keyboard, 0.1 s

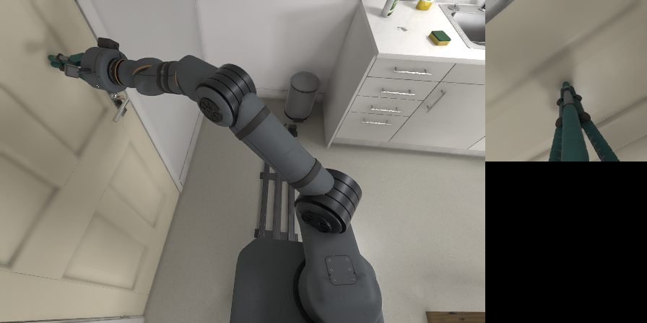R -497 375 559, -95 6 32, 12 98 16, 2. Camera 1631, 0 84 54, 100 0 0

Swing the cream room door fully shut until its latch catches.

> a5 w1 x2
